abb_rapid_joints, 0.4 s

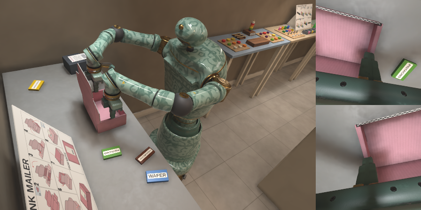R joints 119 24 -97 77 138 -111 88, 604 -133 946, 2 0 -100, 0 100 0, 0. L joints 118 17 -95 73 138 -111 92, 600 79 945, 1 -2 -100, 0 100 -2, 0. Torso joints 195. Base. Camera 845 704 1636, -47 -58 -67, -84 53 13
T_ROB_R: MoveAbsJ [118.8,24.1,-96.8,76.7,137.7,-111.0,88.0], vmax, fine, tool0;
T_ROB_R: g_MoveTo 0.0;
T_ROB_L: MoveAbsJ [117.7,17.0,-95.0,73.1,137.9,-110.8,91.8], vmax, fine, tool0;
T_ROB_L: g_MoveTo 0.0;
Set_torso [195.2];
Set_base [0.0,0.0,0.0];

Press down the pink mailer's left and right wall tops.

T_ROB_R: MoveAbsJ [121.5,26.2,-97.3,77.1,140.1,-113.3,88.9], vmax, fine, tool0;
T_ROB_R: g_MoveTo 31.2;
T_ROB_L: MoveAbsJ [120.6,19.9,-95.2,76.1,141.7,-113.6,92.5], vmax, fine, tool0;
T_ROB_L: g_MoveTo 20.7;
Set_torso [194.4];
Set_base [-0.2,0.0,0.0];
